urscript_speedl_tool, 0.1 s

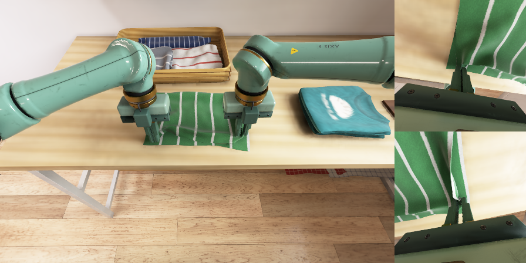R 122 429 310, 4 100 -6, 100 -4 1, 9. L -116 431 290, 6 98 -17, 100 -5 1, 2. Base. Head 0 54. Camera 1236, 0 81 58, 100 0 0

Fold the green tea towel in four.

speedl(in_tool([-0.050, 0.006, 0.009, 0.08, -0.03, -0.01]), a=5) # right
rq_move(244) # right
speedl(in_tool([-0.015, 0.000, 0.009, 0.00, 0.00, 0.00]), a=5) # left
rq_move(255) # left
set_base([0.000, 0.000, 0.00])
set_head([0.00, 0.00])
